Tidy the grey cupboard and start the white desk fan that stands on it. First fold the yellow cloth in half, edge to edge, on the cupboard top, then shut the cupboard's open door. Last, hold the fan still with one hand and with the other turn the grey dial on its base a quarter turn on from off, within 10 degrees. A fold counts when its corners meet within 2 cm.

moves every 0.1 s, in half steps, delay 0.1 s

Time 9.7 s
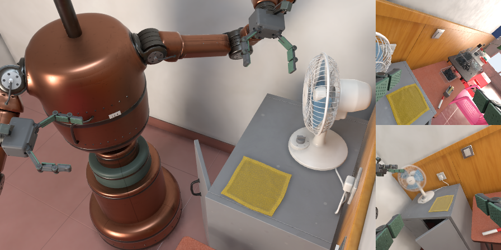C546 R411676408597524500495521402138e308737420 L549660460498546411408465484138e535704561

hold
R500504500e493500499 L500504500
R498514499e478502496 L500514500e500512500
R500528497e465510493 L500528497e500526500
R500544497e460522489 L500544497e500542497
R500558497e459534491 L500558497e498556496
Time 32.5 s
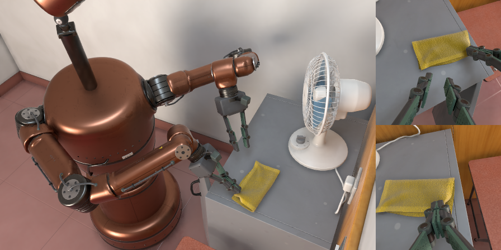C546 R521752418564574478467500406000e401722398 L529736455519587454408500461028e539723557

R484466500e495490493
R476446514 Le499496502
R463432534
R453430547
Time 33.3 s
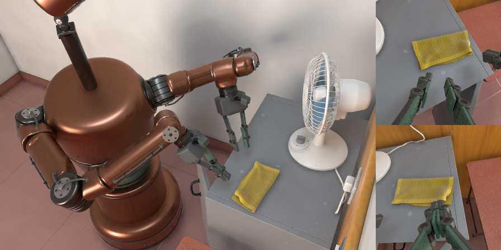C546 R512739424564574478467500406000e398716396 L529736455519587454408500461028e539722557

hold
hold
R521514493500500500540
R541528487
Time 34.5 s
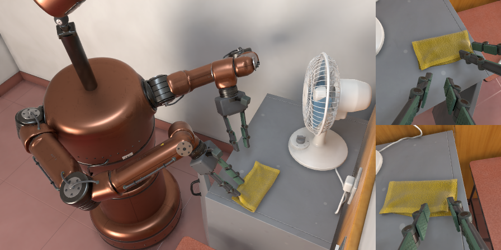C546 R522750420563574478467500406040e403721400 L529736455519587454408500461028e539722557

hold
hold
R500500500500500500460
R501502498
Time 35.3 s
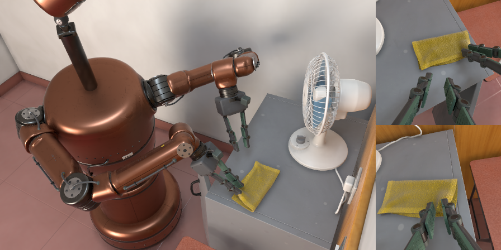C546 R522751420563574478467500406012e403722400 L529736455519587454408500461028e539722557

hold
R499496502
R499490502496500502500
R499484504491500505500
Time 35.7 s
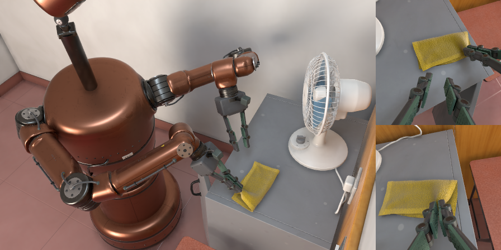C546 R522751420563574478467500406004e403722400 L529736455519587454408500461028e539722557

R499478507482500514500
R501478508474500520500
R500480510467500525500
R501484511465500526500
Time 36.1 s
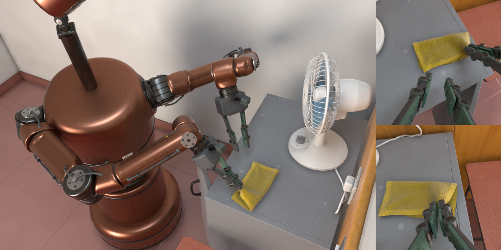C546 R522748421558576471468489406003e406716402 L529736455519587454408500461028e539722557

R501488511462500526500
R501490511463500524500
R501494508472500519500
hold
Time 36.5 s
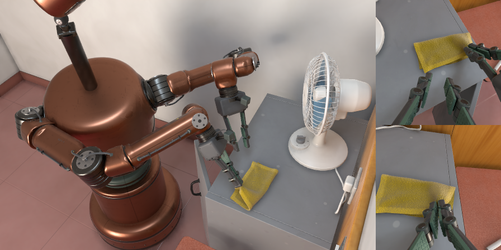C546 R523746422547576456471466411003e414706411 L529736455519587454408500461028e539722557

hold
R498498499
hold
hold
R499498502507510495500
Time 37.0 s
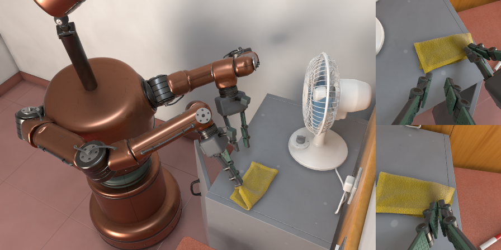C546 R523746423545576452472461412003e416704415 L529736455519587454408500461028e539722557

R502498501513520490500
R503498502517530485500
R503498502518532484500
R500498503516534482500
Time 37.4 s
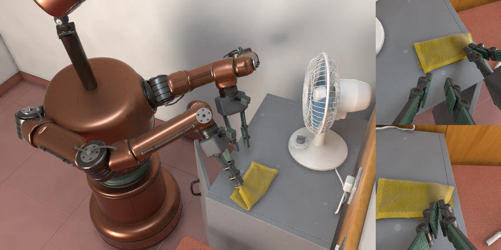C546 R523746423544577453461469413003e417704415 L529736455519587454408500461028e539722557

R500498503516532482500
R500498503511524486500
hold
hold
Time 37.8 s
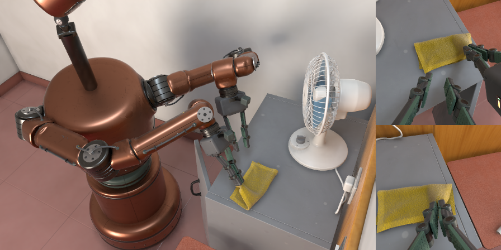C546 R523745423543577452445480419003e418705417 L529736455519587454408500461028e539722557

hold
R498500499
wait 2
R498500499494490508500
R496500499486480517500
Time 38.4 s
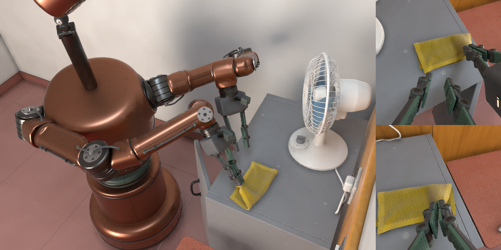C546 R523746423543577452444480419003e418706417 L529736455519587454408500461028e539722557

R496500499480470522500
R494502498477468523500
R496500499482476516500
hold
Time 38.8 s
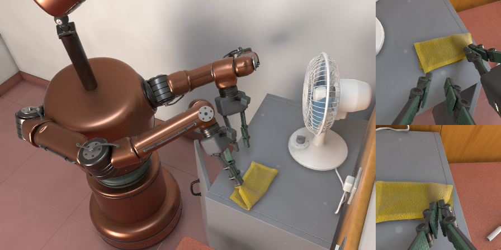C546 R523746423541576450460466415003e418704417 L529736455519587454408500461028e539722557

hold
hold
hold
R495498496500500500539
R493494492e493510489
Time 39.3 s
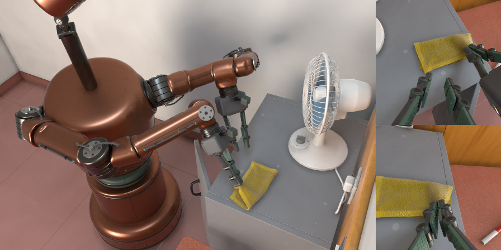C546 R523746423541576449464463415003e418703417 L529736455519587454408500461028e539722557

R489488489505498497500e483508476
R483480486509496492500e471512459
R469468488518494484500e451514436
R451462494524494479500e432522418
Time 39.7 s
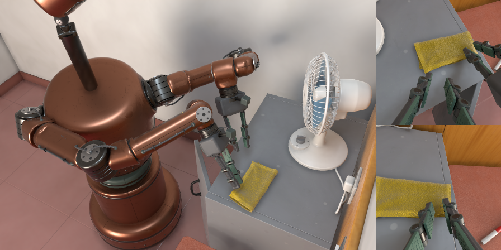C546 R521745422543576451464465414024e416704414 L529736455519587454408500461028e539722557

R433460498533492475500
R420462508534490473500
R417470511533490475500
R422480512530492478500
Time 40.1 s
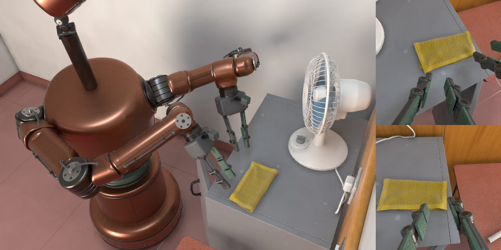C546 R513739421555576465464483408042e404709401 L529736455519587454408500461028e539723557

R444488510522494485500
hold
hold
hold
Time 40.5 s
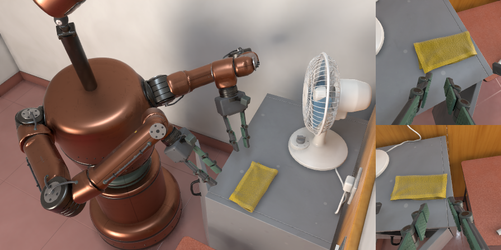C546 R502736423564574477467499406042e392716391 L529736455519587454408500461028e539723557

hold
hold
L501504498498496499496
L504508495497488498500
L507516491494478495500
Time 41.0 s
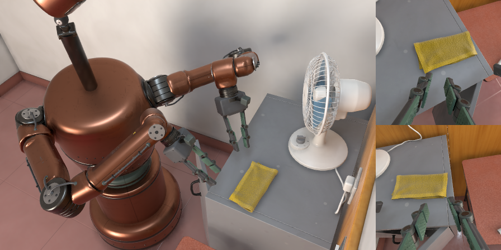C546 R502736423564574478467500405042e392716391 L529737455519587454408500461028e539723557

L513520487491468493500
L515526484489462491500
L518530484487456490500
L518532481487454490500
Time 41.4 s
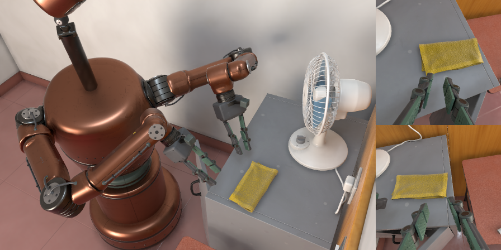C546 R502736423564574478467500405042e392716391 L531740453529584454415501448024e539722557

L519532482487452490500e513458474
L518532484489454491500
L517530485489458491500
L514532486491466493500
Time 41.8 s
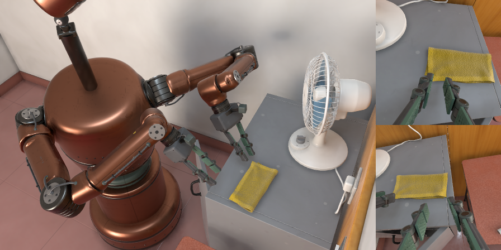C546 R502736423564574478467500405042e392716391 L534745450545579458431501428024e541716553

L513536487495476493500
L510538490497486498500
L509536492498492499500
L502526491
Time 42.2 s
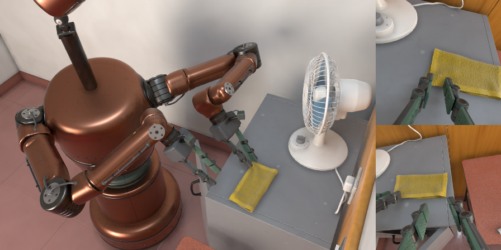C546 R502736423564574478467500405042e392716391 L536751448554576463443500418024e543711548

L496514492
L492504494
hold
hold
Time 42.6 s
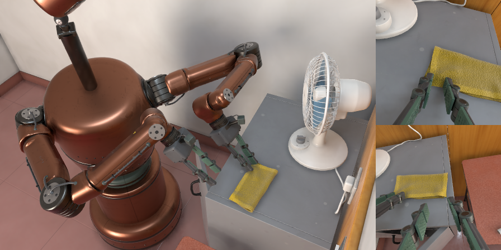C546 R502736423564574478467500405042e392716391 L536754447555575464445500417024e543709546

hold
L500500500500500500490
L501500498500500500490
L501500498500500500490
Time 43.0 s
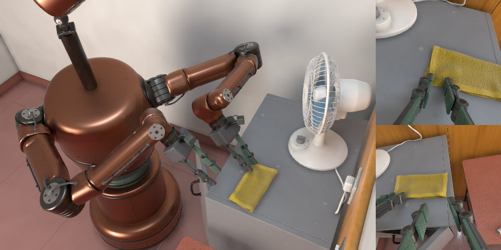C546 R502736423564574478467500405042e392716391 L536754447555576464445500417022e543709546

L501500498500500500491
L500498500500500500493
L500496500500500500495
L498488499500502500500
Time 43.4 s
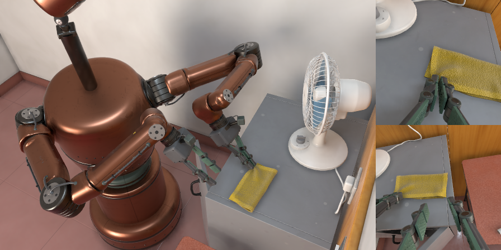C546 R502736423564574478467500405042e392716391 L536754446555576464445500417004e543709546

L498476496
L499466492500504500500
L503460490500506500500
L507466488500510500500
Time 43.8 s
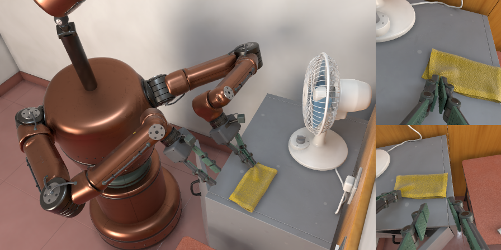C546 R502736423564574478467500405042e392716391 L536751446554576463444500417003e543709545

L511474489498512499500
L513486490498514499500e492510519
L512494491498512499500e492508519
L508498493e496506512
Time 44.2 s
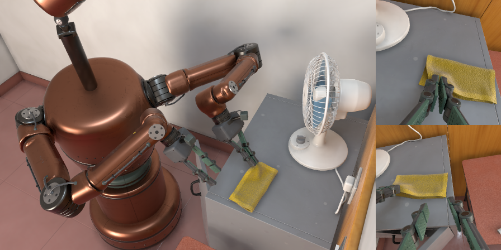C546 R502736423564574478467500405042e392716391 L538747444552575459438500421003e543710546

L504498498500504500500
L501498498
hold
hold
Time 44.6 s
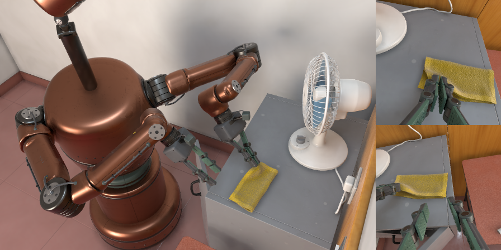C546 R502736423564574478467500405042e392716391 L539747443551575458436500423003e543711548

L501490498
L504482498
L506476499
L507476501
L505484504
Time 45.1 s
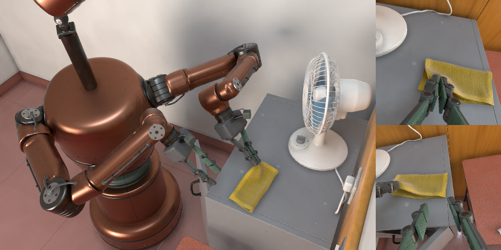C546 R502736423564574478467500405042e392716391 L539744443551575458436500423003e543711548

L501496506
L498508509
L494518511500498500500
L494524511500496500500
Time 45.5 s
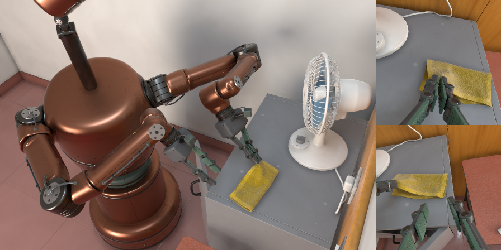C546 R502736423564574478467500405042e392716391 L540744444551575458436500423003e543712548

L494524508500494500500
hold
L498508503
hold
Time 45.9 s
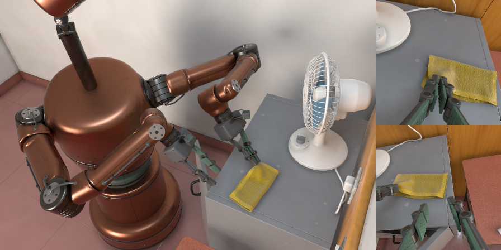C546 R502736423564574478467500405042e392716391 L539747445552575459438500421003e542712549

L499500502
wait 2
L502496504500500500539
L504492508
L506486512
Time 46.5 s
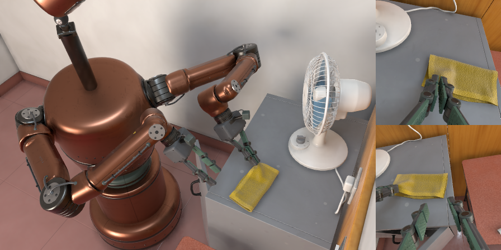C546 R502736423564574478467500405042e392716391 L539747445552575460439500421005e542712549

L505478517500504500500
L496468525500510500500
L488458534500514500500e484530536
L475454544500518500500e481536541
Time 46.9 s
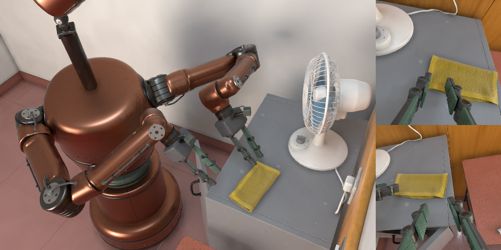C546 R502736423564574478467500405042e392716391 L540744447551576459437500422036e541715552

L469454549500522500500e477542545
L466462547501524498500
L468472541500524500500
L475484529
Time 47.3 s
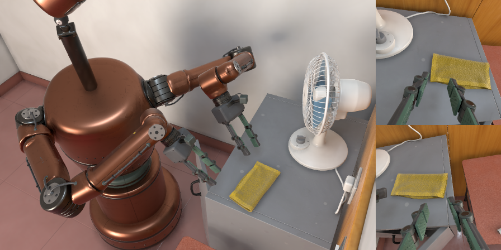C546 R502736423564574478467500405042e392716391 L536737455546576453429500430042e538722559

L486492514500510500500
hold
hold
hold
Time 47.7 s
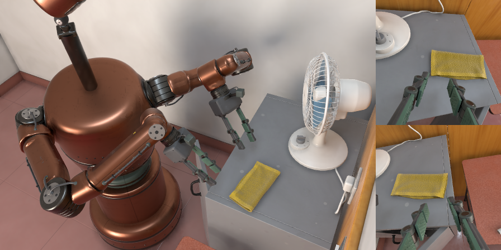C546 R502736423564574478467500405042e392716391 L533735458542575450424500435042e536726562

hold
R489504514500498503460 L514498501495500496516
R479510530501496506460 L536496503491500493500
R463518557503492510460 L568494508483502486500
R448526579503490512464 L597490513476502481500
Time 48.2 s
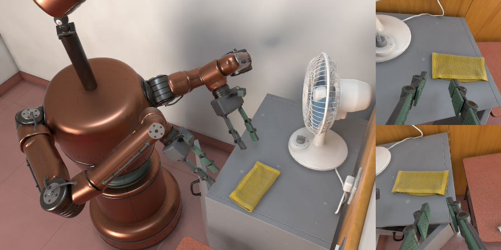C546 R501737425563575479469500405032e392716391 L536735458544573448423500436052e535728563

R435532599503486515500 L619490520470504477500e422616563
R428538611505484517500 L631492527467504474500
R424540616505482519500 L637496539464504472500
R424546616505482519500 L638500550463504469500
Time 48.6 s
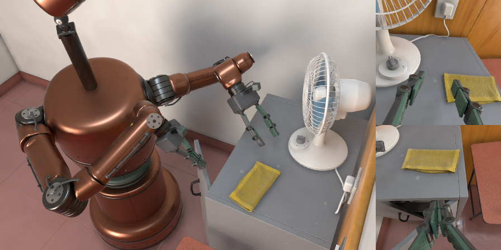C546 R491742441558580485476499403000e393717392 L554734461550559436422499438058e525744572

R431566604505484519500e527532521 L634504562463504469500
R444588588503488515500 L628508570465502470500
R463610560503492512500 L618510570465502473500
R483620535 L605510564469502475500
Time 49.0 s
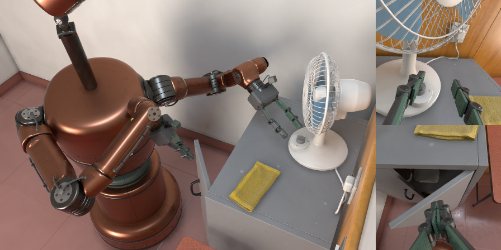C546 R480753457552585491484500401000e397721395 L576735470555537425420499440058e508766576

R499608517 L582508551475500480500
R511588509 L557506537483500486500
R522554507 L531502522
R531530506 L514500511497498495500
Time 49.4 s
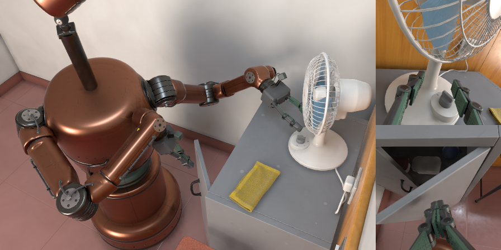C546 R480770460550586492485500401000e397730396 L589736478557521421419499441058e500779572

R542510508
R552502508
R566500506
R578500505
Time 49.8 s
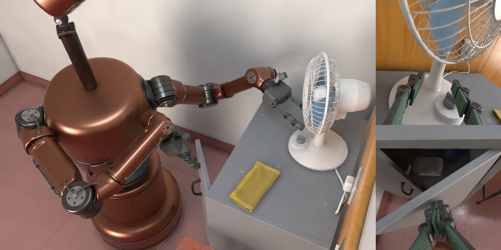C546 R487772461549587492485500401000e400732399 L590736479558519421420500441058e499780571

R585500498
R585498493
R578498488
R568498485
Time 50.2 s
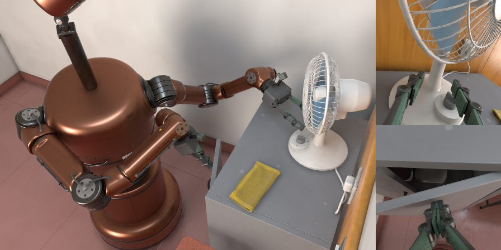C546 R500772461549587492485500401000e407730405 L590736479558519421420500440058e499780571

R554498484
R538498484
R527498488
R520498488
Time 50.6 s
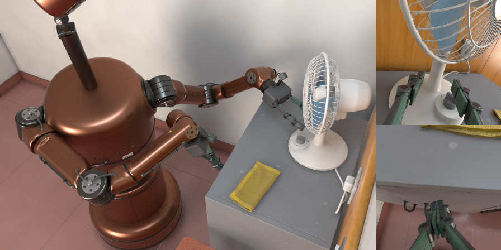C546 R509772459549587493485500401000e410729408 L590736479559519421420500440058e499780571

R513498493
hold
hold
hold
R493492505502496494540 L509502489
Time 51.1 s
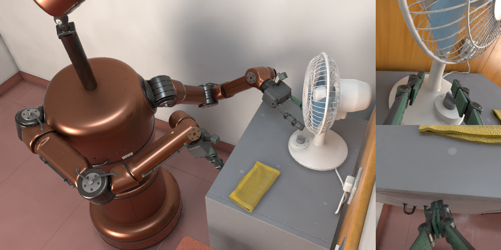C546 R511772457549587493485500401000e411729409 L590736479558519421420500440058e499780571

R484484510503490490540 L516504480
R476464514504480482540 L525506469
R472444513506474477540 L528508464
R480420512508468471534 L531508461
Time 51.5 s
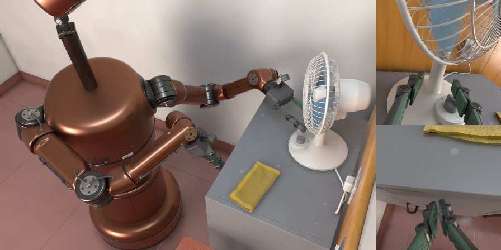C546 R509770459553585496489502401010e408730406 L592737477558519421420500441058e501780569

R489406507509464469500e446520455 L532510459
R503400502510462467500 L528508464
R516404500510462467500 L525508471
R537418496512462466500 L515504481
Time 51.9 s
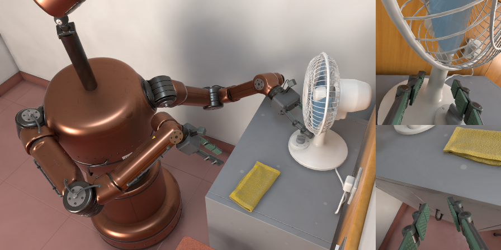C546 R507757460566575510509506401044e400732399 L597738470558519421420500441058e506780565

R556434490510460465500 L507502491
R577454487510460465500
R592466483510462465500
R602476481510462465500
